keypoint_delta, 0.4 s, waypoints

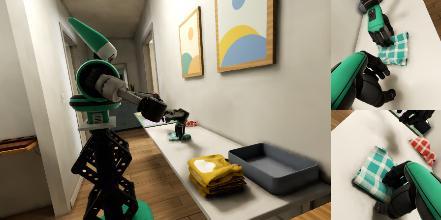R 63 385 1105, 0 100 5, -14 -5 99, 42, tips 15 18 124, 21 76 126, 4 76 125, -12 76 122, -28 78 109. L -30 301 1298, 1 100 0, -62 0 79, 30, tips 15 -24 124, 21 -69 125, 4 -69 125, -13 -70 121, -28 -71 109. Base. Camera 408, -1 16 99, 100 9 0

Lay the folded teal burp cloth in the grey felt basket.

R501499500501500497499500505t500500500i500500500m500500500r500500500l500500500 L500500500t500500500i500499500m500500500r500501501l499500501 B500500500
